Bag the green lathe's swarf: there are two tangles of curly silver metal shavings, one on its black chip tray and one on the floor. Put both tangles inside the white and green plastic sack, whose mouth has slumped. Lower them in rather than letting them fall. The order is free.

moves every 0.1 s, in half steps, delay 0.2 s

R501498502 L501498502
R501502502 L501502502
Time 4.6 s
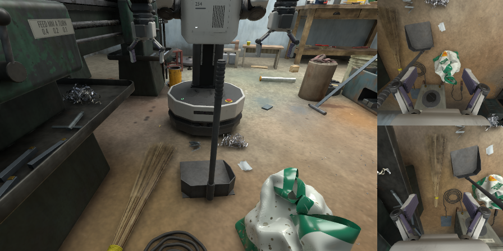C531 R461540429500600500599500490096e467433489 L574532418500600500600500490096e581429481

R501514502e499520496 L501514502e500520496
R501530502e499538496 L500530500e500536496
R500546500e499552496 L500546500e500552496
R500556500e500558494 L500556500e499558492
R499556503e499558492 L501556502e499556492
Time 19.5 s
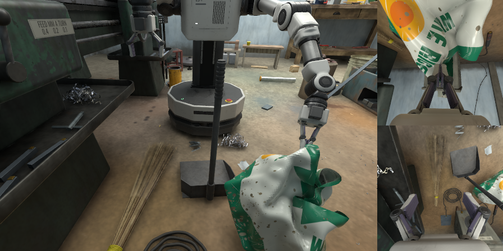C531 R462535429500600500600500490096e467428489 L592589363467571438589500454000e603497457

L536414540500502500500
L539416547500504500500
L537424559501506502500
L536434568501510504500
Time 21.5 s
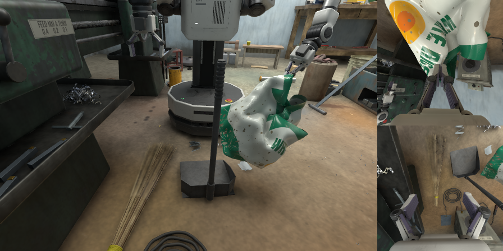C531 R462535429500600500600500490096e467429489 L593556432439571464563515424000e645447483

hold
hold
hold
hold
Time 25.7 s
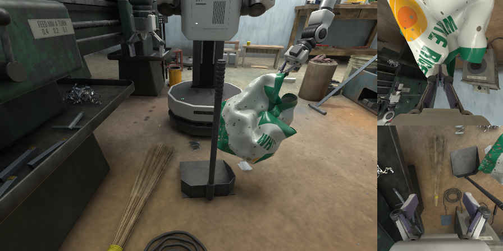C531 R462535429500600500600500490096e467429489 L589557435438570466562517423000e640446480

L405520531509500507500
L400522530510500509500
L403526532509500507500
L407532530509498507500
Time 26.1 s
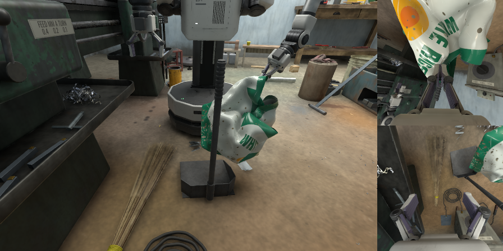C531 R462535429500600500600500490096e467429489 L569562440435570470561525425001e619446470

L410542527507498506500
L415554525505500507500
L425566521504500505500
L436576517
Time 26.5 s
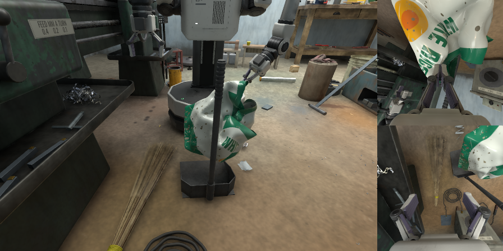C531 R462535429500600500600500490096e467428489 L554569445433569472561530427001e594453463

L445584514
L454588513
L464584513
L471580515
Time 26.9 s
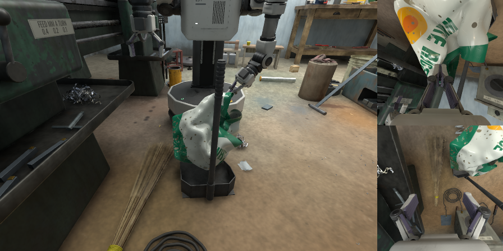C531 R461535429500600500600500490096e467428489 L543584447433569473561531427001e578468459

L479572512
L481570513
L487568511
L490568514
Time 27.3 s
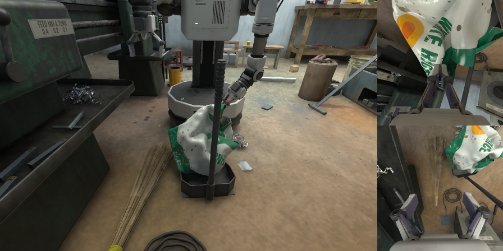C531 R461535429500600500600500490096e467428489 L538599449432569473561532427001e573484458

L492560514500500500500
L493550511
L496530506
hold
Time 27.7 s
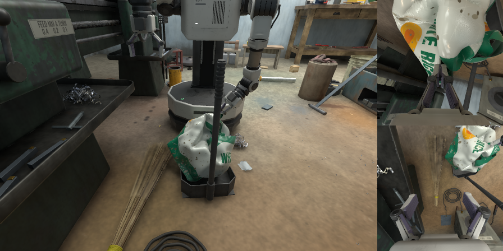C531 R461535429500600500600500490096e467428489 L536611452432568473560532427001e572496459

hold
L501498502
hold
hold
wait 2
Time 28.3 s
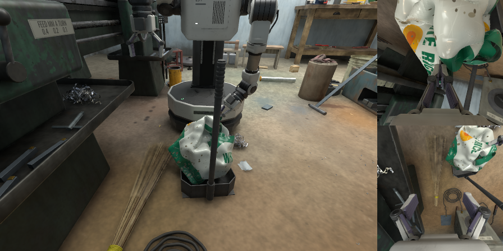C531 R461535429500600500600500490096e467429489 L536613452432569473561532427001e572497459

hold
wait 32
R513514506500490494464 L484502502498502501500
R529532509500478487500 L467506502498506501500
R547556517497462480500 L455510504497508499500
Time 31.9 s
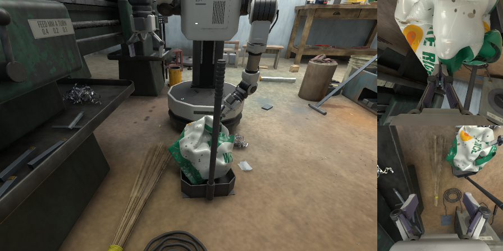C531 R462536430501600500600499492095e467429489 L536613452432568473560532427001e571498459

R559570521495450474500 L452510503497508499500
R569586526490438472500 L450508504496508500500
R571598529485432471500 L450508504496508500500
R564606534480430473500 L453510505497508499500
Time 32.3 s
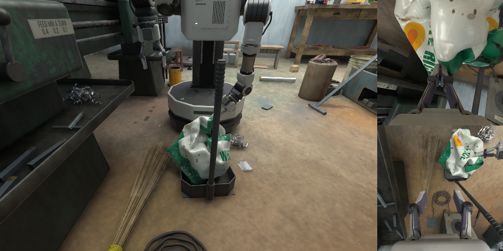C531 R471546432514599500598487517060e469435484 L528615452431568476557530424001e563500462

R555610539475430479500 L453510505497510499500
R541606542474436488500 L455508504497510499500
R529596543475444495500 L458506503496508500500
R516576539480456499500 L473504502498504501500
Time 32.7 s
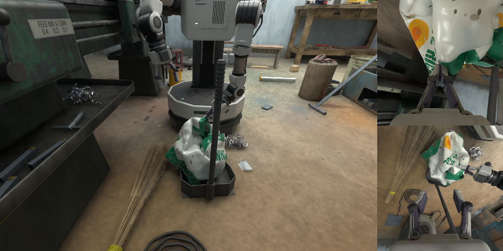C531 R482567439529596498577478560060e471447478 L518617453430568479553528420001e557501464

R507552531485468501500
R502528518492482503500
hold
hold
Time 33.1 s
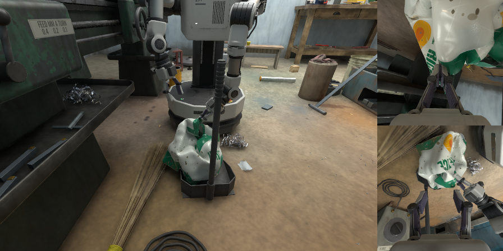C531 R485580445531595494558486580060e472455474 L514618453430568480550528418001e555502466

hold
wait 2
R501496504
R503496503
hold
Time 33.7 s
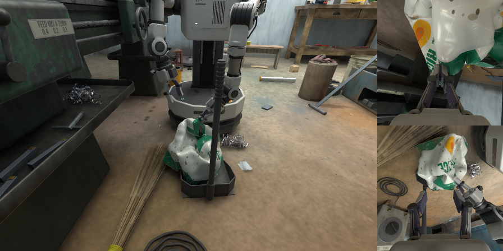C531 R485581446530595494557487581060e473455474 L514618453430568480550528418001e555502466

hold
hold
hold
hold
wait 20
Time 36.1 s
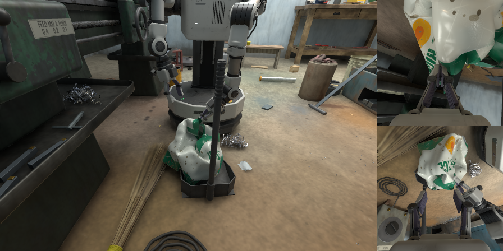C531 R486581446530595494557487581060e473455474 L514618453430568480550528418001e555502465

hold
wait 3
L501498502500500500540
L501498502500500500540
L500498500500500500540
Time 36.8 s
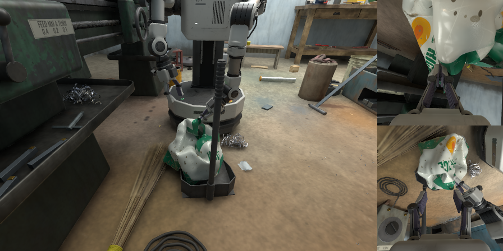C531 R486581446530595494557487581060e473455474 L514618453430568480550528418006e555502465

L500498500500500500531
hold
hold
hold
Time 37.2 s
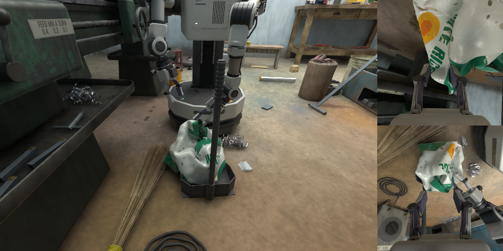C531 R486581446530595494557487581060e473455474 L514618453430568480550528418045e555502465

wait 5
L515486505
L529470510
L543456512
L548452514
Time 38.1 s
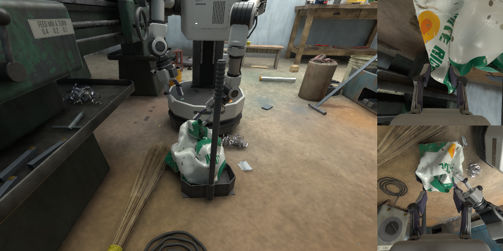C531 R486581446530595494557487581060e473455474 L515617454430568480551528418045e556500465

L555452510499504496500
L557454504498506490500
L561460492499512481500
L563466485500516472500
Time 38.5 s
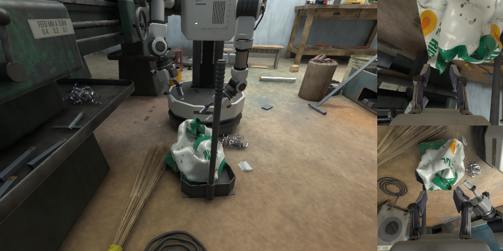C531 R486581446530595494557487581060e473455474 L526607456431570480550526417045e561490462

L564470478501518468500
L564470476500520466500
L563470475499520464500
L563470475499520464500
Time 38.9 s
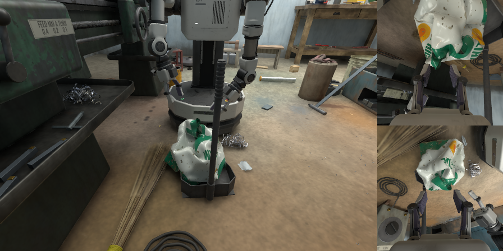C531 R486581446530595494557487581060e473455474 L538601452444582487544517412045e566478460

L562472477500518466500
L558474478501518468500
L547480483501514474500
L534484488499510481500
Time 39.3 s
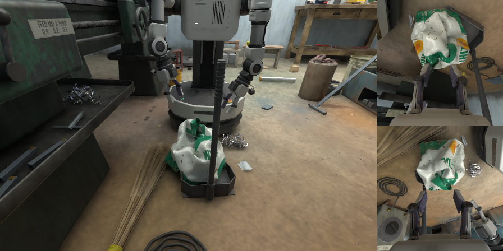C531 R486581446530595494557487581060e473455474 L548596449459591493537509408045e570467461

L519492493
L508496497498502494500
hold
hold
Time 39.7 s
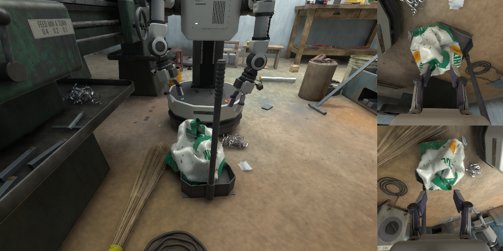C531 R486581446530595494557487581060e473455474 L554594446469595495532505406045e570464462

hold
L494504500503488503505
L485512499507474508500
L474522499511458513500
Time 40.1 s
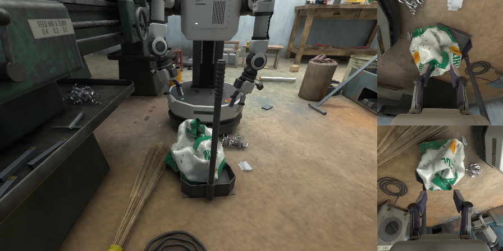C531 R486581446530595494557487581060e473454474 L554594446469595494533505406045e570464462

L467528497514446516500
L462532495515434518500
L459534494517428522500
L461534493519428523500
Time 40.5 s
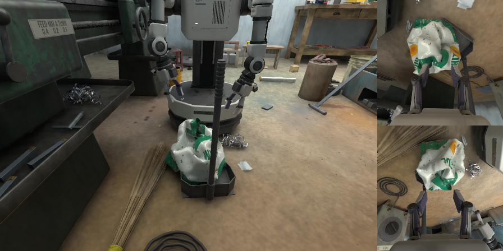C531 R486581446530595494557487581060e473454474 L548599445463592491562518423050e568471461

L462534490520426525500
L464534490518428525500
L466534489518426525500
L470534488518428525500
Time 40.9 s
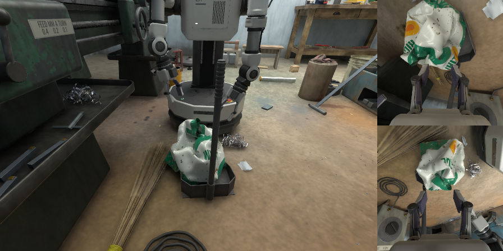C531 R486581446530595494557487581060e473454474 L541605444456588484584534458050e565480461

L472532487519428527500
L474532488517428528500
L476532487517428530500
L481530490517434528500
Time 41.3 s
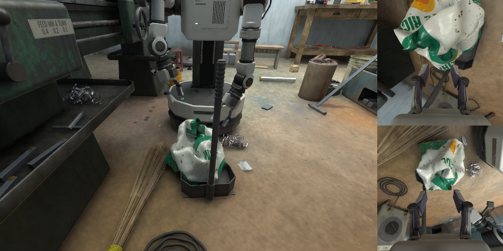C531 R486581446530595494557487581060e473454474 L536612441452583473586551505050e562489461

L484524491513442525500
L490518495510454520500
L494512496506468515500
L497506499503482508500
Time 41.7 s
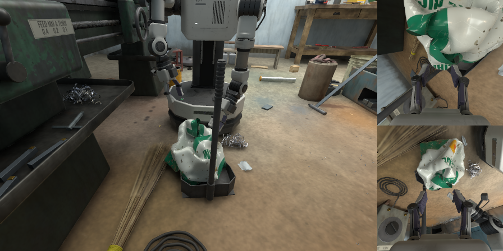C531 R486581446530595494557487581060e473454474 L532618439452578460563563546050e559497463

hold
L500498500
hold
hold
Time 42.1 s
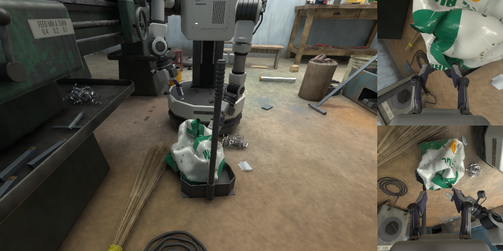C531 R486581446530595494557487581060e473455474 L531619439453577457557564552050e558498463

hold
L491512505
L483524506
L477532506
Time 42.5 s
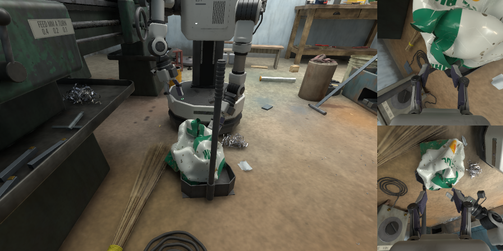C531 R486581446530595494557487581060e473455474 L530620439453577457557564552050e558499463

L479530501
L482526496
L484524491
L485520488
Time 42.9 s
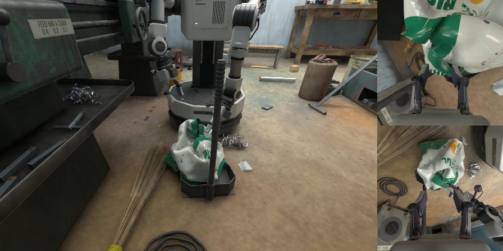C531 R486581446530595494557487581060e473454474 L526626438453577457557564552050e557505465

L484520487
L484520487
L485520488
hold
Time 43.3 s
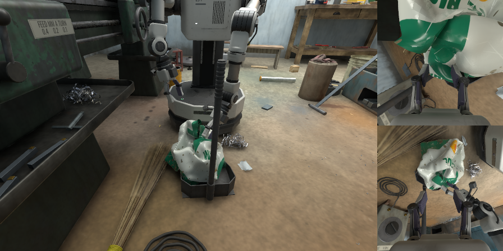C531 R486581446530595494557487581060e473454474 L524630436453577457557564552050e556510466

hold
L500498500
hold
hold
hold
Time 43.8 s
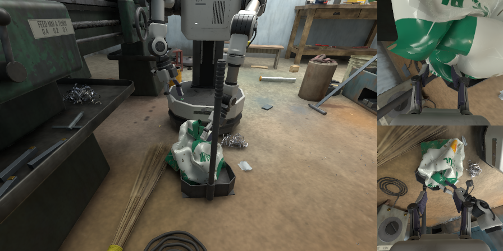C531 R486581446530595494557487581060e473455474 L523632435453577457557564552050e556512467

hold
L500500500500500500460
L500500500500500500460
L500500500501500502460
L500498500501500502467
L500498500500500500500
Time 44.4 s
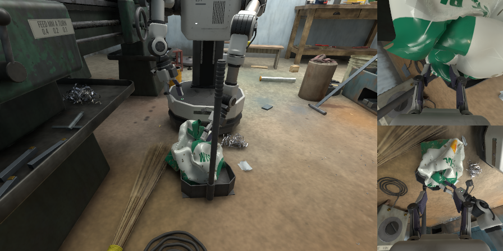C531 R486581446530595494557487581060e473455474 L522632435453577457557564552020e557512467

hold
hold
hold
hold
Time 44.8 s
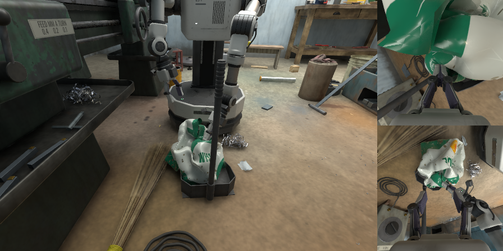C531 R486581446530595494557487581060e473455474 L522632435453577457557564552000e557512467

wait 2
L504490499505496502500
L508482497512492504500
L509476497517490505500
L510474498521490505500
L509472497522490507500
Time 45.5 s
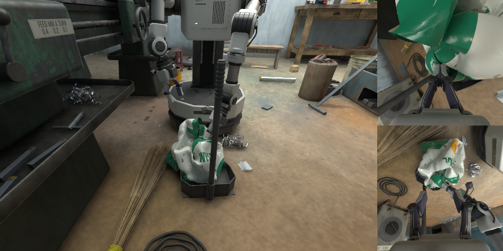C531 R486581446530595494557487581060e473455474 L524629435453579461553561559000e557509466

L511472496522488507500
L512474498521488505500
L509472497521488505500
L509474497521490505500
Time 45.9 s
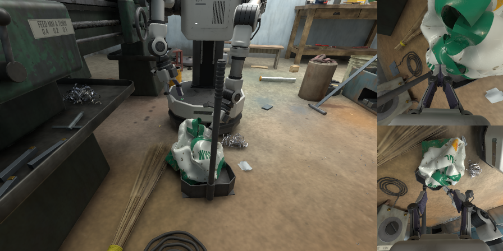C531 R486581446530595494557487581060e473455474 L526624434452582468546554570000e558502464

L511474496519488506500
L513478495518486504500
L513480495518484504500
L511484494518484502500
